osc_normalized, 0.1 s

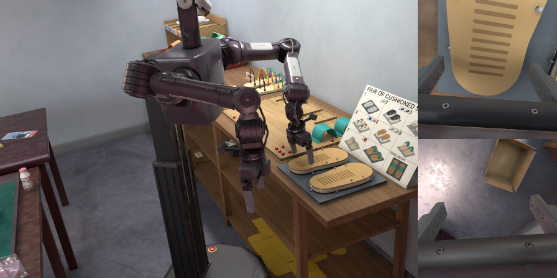R 389 -476 265, 0 0 -100, 0 100 0, 110. L 419 128 74, 11 8 -99, 69 -73 2, 110. Base. Camera 699 -1495 953, -35 84 -42, 94 33 -13

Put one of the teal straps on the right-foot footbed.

[0.000, 0.000, 0.000, 0.000, 0.000, 0.000, -1.00, -0.005, 0.077, 0.060, -0.003, 0.016, 0.000, -1.00, 0.000, 0.000, 0.000]
